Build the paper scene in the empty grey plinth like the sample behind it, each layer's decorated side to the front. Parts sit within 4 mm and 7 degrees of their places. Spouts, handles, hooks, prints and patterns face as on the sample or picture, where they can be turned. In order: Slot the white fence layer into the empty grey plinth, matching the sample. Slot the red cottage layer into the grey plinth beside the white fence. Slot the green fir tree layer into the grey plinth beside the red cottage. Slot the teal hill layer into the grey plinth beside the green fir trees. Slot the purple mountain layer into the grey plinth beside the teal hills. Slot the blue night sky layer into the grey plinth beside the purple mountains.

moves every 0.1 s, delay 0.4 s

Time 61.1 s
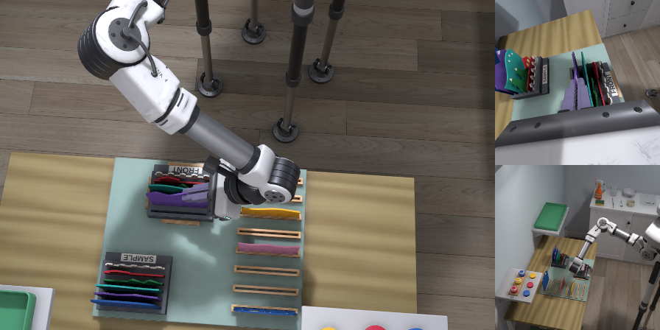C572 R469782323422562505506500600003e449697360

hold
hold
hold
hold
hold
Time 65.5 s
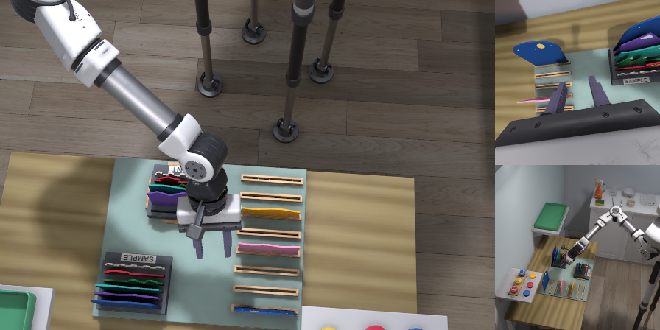C572 R484774291505584446400500491041e421690381

R504498486494481497500
R505499486494481497500
R504500486494481497500
R504499486494480496500
R504499487495480496500
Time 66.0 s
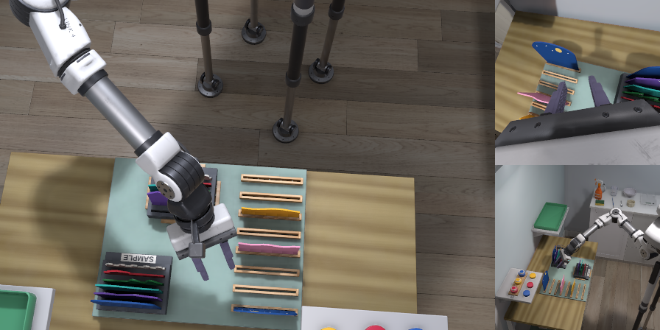C572 R487773283527580446410501457041e418696382

R504500488495480495500
R505501489495480495500
R504501490496481496500
R505500490497481496500
R505501491497480496500
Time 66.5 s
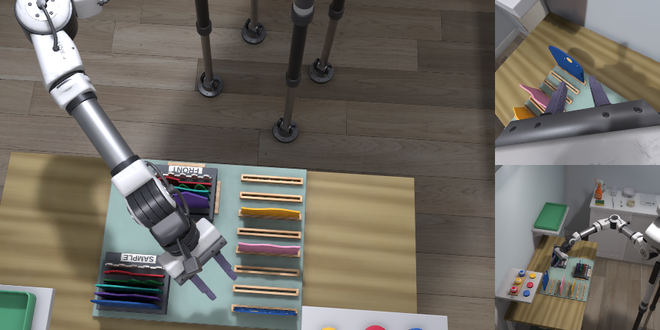C572 R489772276550572452430501429041e416714382

R506502493498480496500
R506502495499480497500
R506502497499480498500
R506503499499482499500
R505504501499486499500
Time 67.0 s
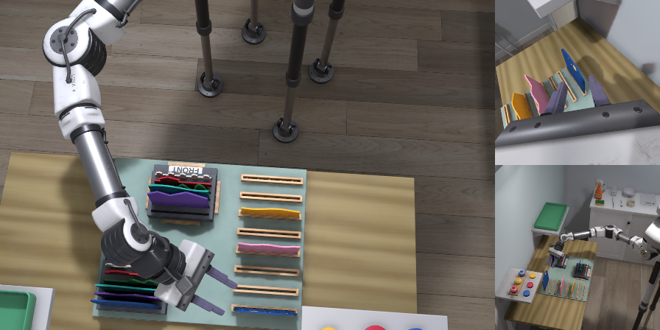C572 R492772271570564469459500409041e424731375

R505504501500492500500
R505503500500497500500
R504502499
hold
hold
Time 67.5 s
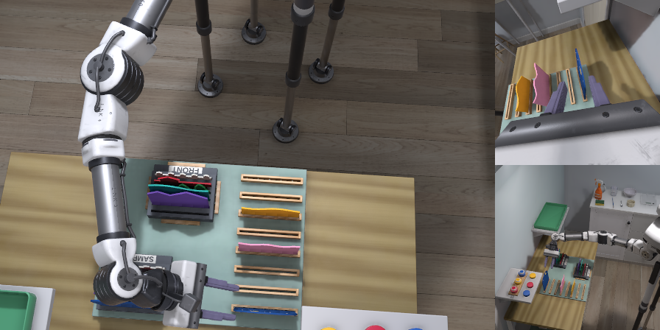C572 R495774269579561493491500400041e441732364

hold
R503502500
R508506499
R514510499
R517512499500500500470
R514511499
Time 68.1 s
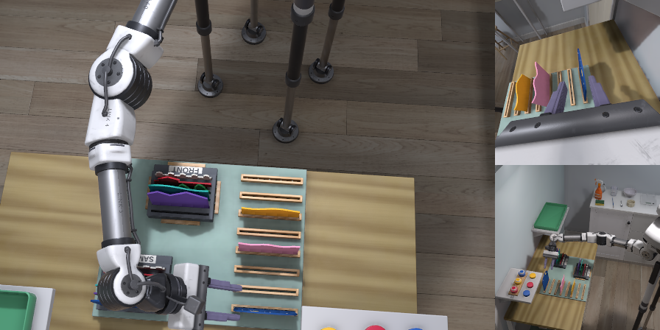C572 R496775269579560495494500400041e444732362

R509507499
R504503499
R502501500
hold
R500500500500500500488
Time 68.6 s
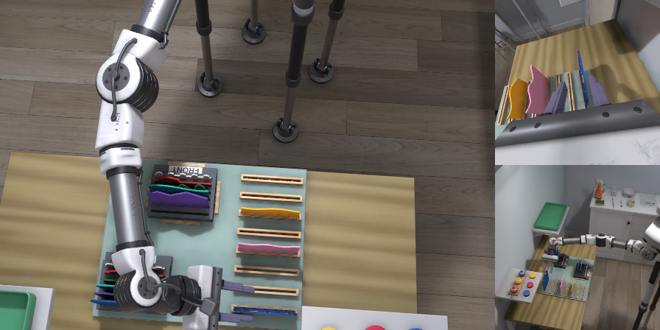C572 R503779269580560495494500400041e447735361

hold
hold
hold
R500495500
R499490501
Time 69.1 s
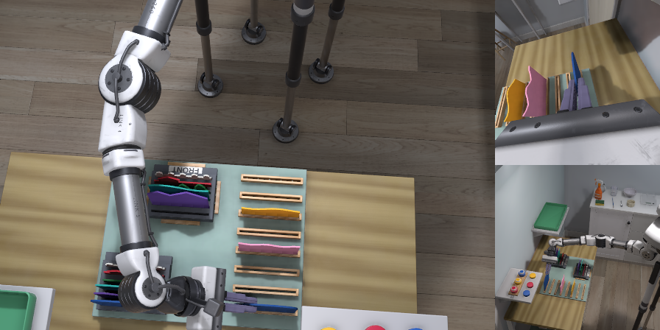C572 R504780269579560495493500400003e448735361

R497485503
R492483506500500501500
R482483514
R472484524
R464486531500500500500
R461489534500499501500
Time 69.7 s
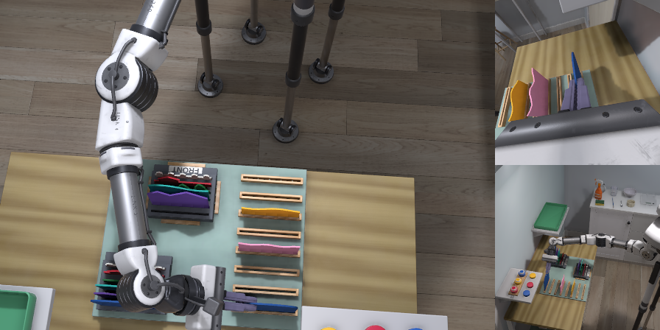C572 R503776269579561495493500400003e446734362

R460491536
R461492538501499501500
R462494540501500502500e464496539
R464495542
R468496543
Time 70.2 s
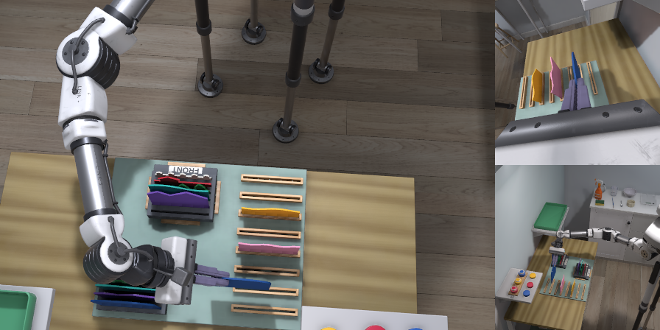C572 R489769281578562494493499400003e427733374

R472498542501499501500
R477501538
R482502532
R487506525500500501500
R490508519
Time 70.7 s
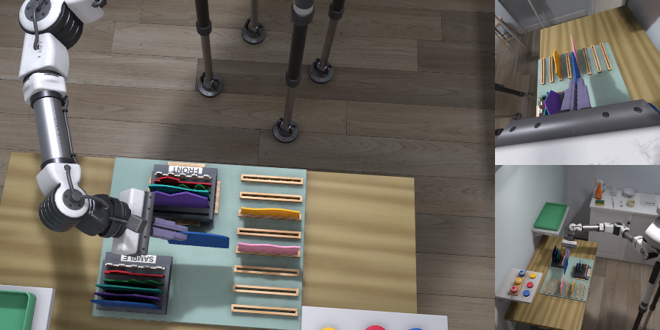C572 R470766302577564494493500400003e408732395

R495509511
R498508504
R500506500
hold
R500500500
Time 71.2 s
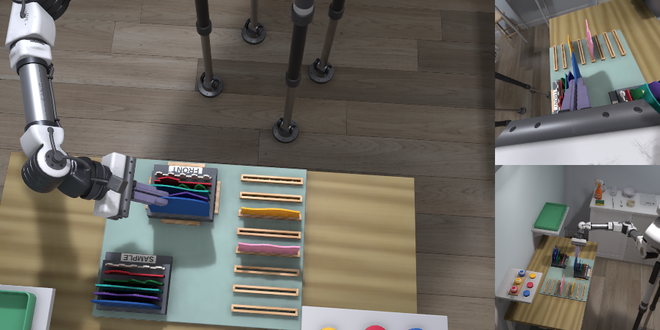C572 R461768318576565495493500400003e401734410

hold
hold
R500502500
R500505499
R500506499
R500506500500500501500
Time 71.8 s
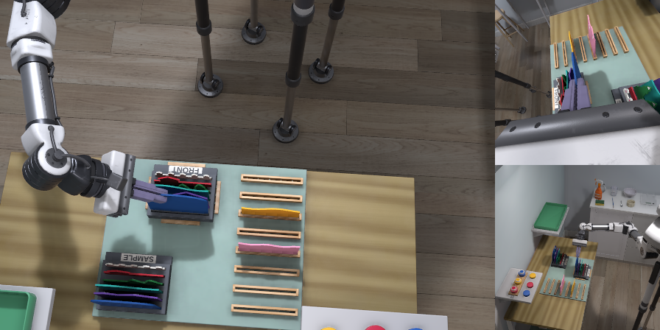C572 R461770319576565495494500400003e401735411

R500505500
R500505500500500500500
R500505500500500498500
R499505500
R498504500500500497500
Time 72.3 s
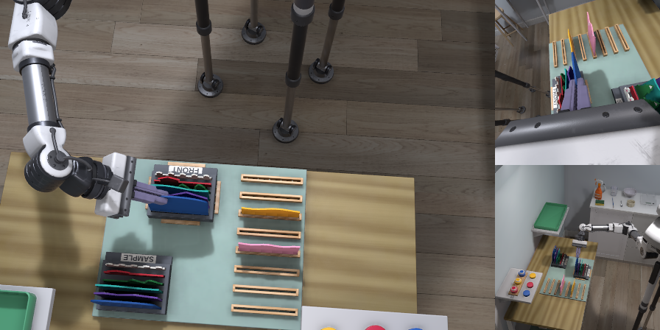C572 R461772319575566495494500400003e401736411

R497504501
R497504502499500498500
R498504503499500498500
R498504503499500498500
R498504502499500498510
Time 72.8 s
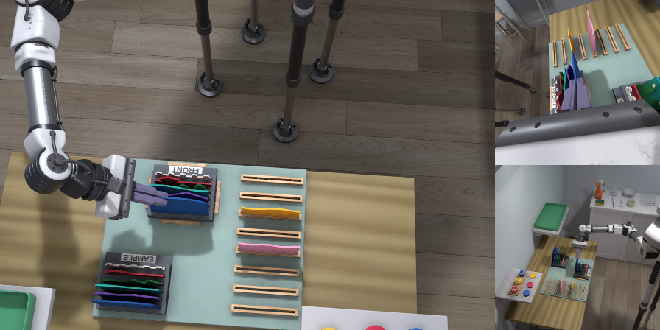C572 R460775319577563495494500400003e402739411

R499503501499500499504
hold
hold
hold
hold
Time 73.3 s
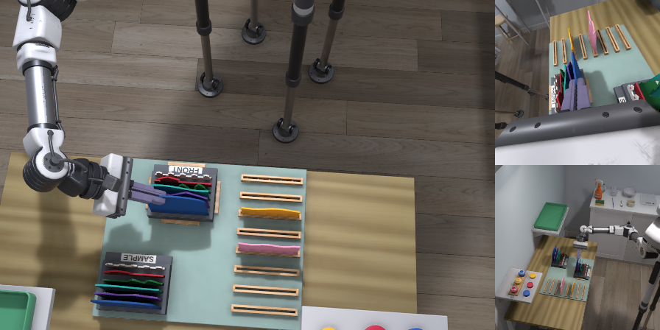C572 R459777320579560494494499400003e402742414

hold
hold
R500500500500500500507
hold
hold
hold
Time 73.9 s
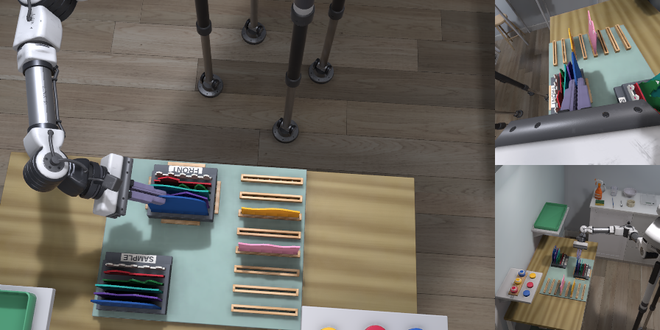C572 R459777320579560494494498400003e402742414

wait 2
R498496500500500500512
R495491500
R490484501
R487478502
R483471502
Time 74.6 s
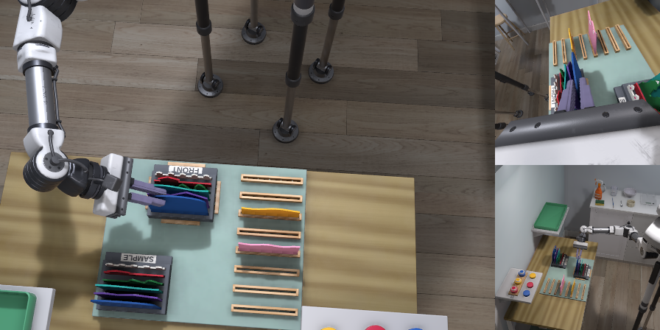C572 R459777320579560494494498400010e402742414

R481467501
R483469501
R486474501
R490481501
R493488501
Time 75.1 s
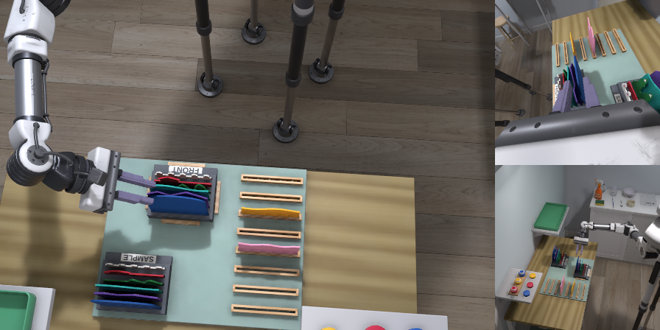C572 R454768321579561494493498400022e400737415

R496494501
hold
hold
hold
hold
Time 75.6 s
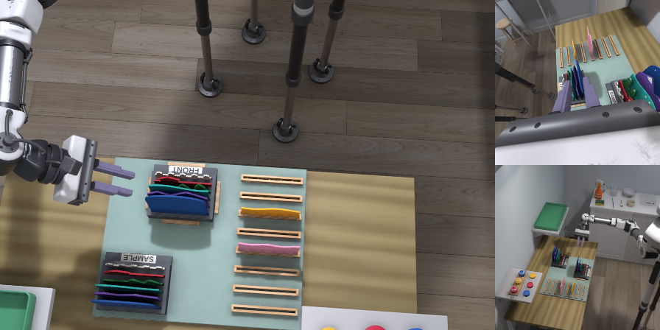C572 R447756321579561494493498400022e399731415

hold
hold
hold
hold
hold
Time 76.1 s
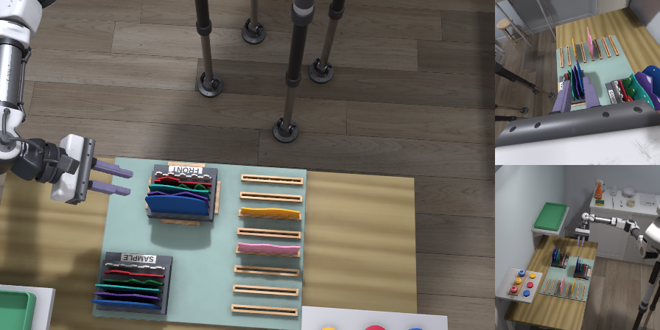C572 R446755321579561494494498400022e399731415

hold
hold
hold
hold
hold
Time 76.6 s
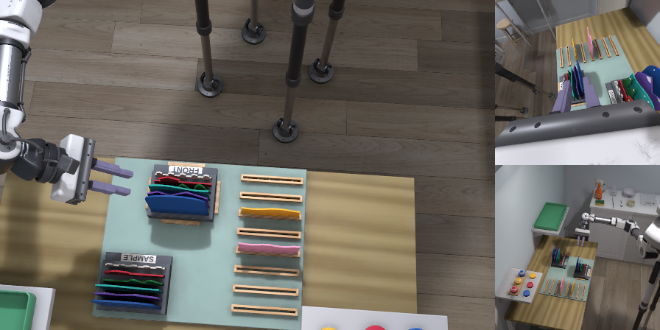C572 R446755321579561494494498400022e399731415

done
